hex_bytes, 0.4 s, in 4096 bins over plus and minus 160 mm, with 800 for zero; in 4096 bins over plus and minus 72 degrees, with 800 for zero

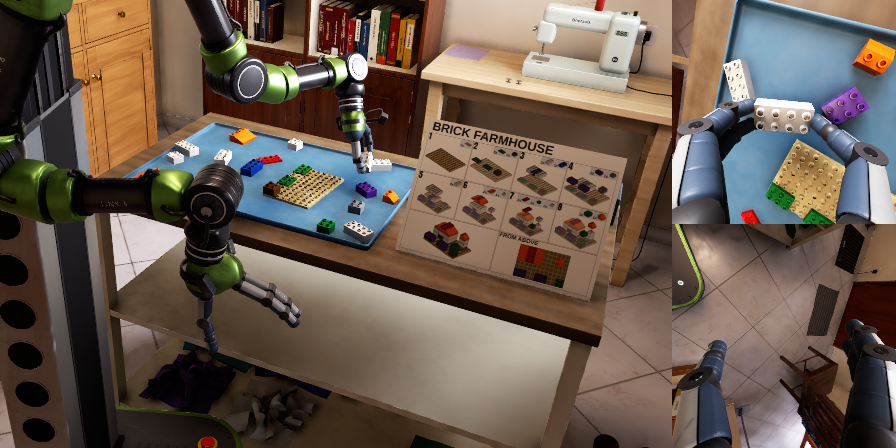R -84 695 888, 51 86 -5, 85 -52 -7, 126, tips 0 -75 146, 12 74 147, -12 74 147. L 124 745 1684, 30 92 23, -12 28 -95, 57, tips 0 36 144, 12 -38 147, -12 -38 146. Base. Camera 817, 3 49 87, 100 -7 0

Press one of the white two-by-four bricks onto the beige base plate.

8008008008008008000008008008008008008008008008006C08727A87B77E2C10A9C800800800800800800800800800800800800
